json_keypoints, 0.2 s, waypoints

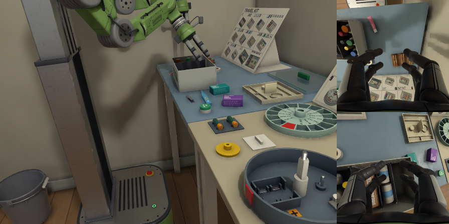R 448 -32 921, 47 -34 -82, -23 -94 26, 31, tips 18 -24 146, 18 23 147, -18 24 147, -18 -24 146. L 440 291 995, 0 -1 -100, 8 100 -1, 45, tips 19 30 147, 18 -30 146, -18 -31 146, -18 31 147. Base. Camera 167 -1030 1147, 10 91 -41, 98 -16 -11
{"right": {"points": [392.1, 8.4, 1019.3, 453.8, -8.8, 914.7, 442.4, -56.2, 928.0], "thumb": [18.5, -23.6, 146.2], "index": [18.4, 23.0, 146.9], "middle": [-18.4, 23.8, 146.9], "ring": [-18.4, -24.1, 146.3]}, "left": {"points": [440.3, 291.6, 1114.7, 442.7, 323.2, 994.5, 437.4, 258.7, 994.8], "thumb": [18.9, 30.5, 146.6], "index": [18.4, -30.2, 146.5], "middle": [-18.4, -31.0, 146.3], "ring": [-18.4, 31.0, 146.9]}, "base": [0.0, 0.0, 0.000]}

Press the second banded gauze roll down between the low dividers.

{"right": {"points": [407.9, 5.8, 1025.2, 451.8, -9.4, 911.5, 442.3, -58.8, 926.6], "thumb": [18.5, -23.4, 146.4], "index": [18.4, 23.5, 146.9], "middle": [-18.4, 24.5, 146.8], "ring": [-18.4, -24.6, 146.3]}, "left": {"points": [441.0, 290.9, 1114.6, 443.0, 322.7, 994.5, 437.6, 258.3, 994.8], "thumb": [18.9, 29.6, 146.5], "index": [18.4, -30.4, 146.5], "middle": [-18.4, -31.2, 146.3], "ring": [-18.4, 31.0, 147.0]}, "base": [0.2, 0.2, 0.000]}
